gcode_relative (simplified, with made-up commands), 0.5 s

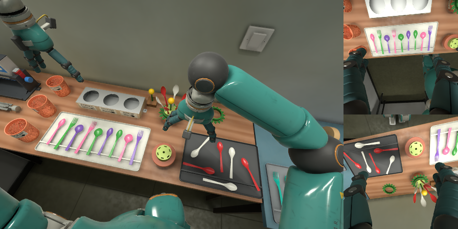R 372 17 1166, 0 0 -100, 0 100 0, 126, tips 0 -75 146, 12 74 147, -12 74 147. L 397 462 1241, 0 0 -100, 0 -100 0, 126, tips 0 75 145, 12 -74 147, -12 -74 147. Base. Camera 146 20 1588, 53 13 -84, 31 -95 5

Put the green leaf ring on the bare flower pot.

M100 (base) 22.8 66.7 2.3
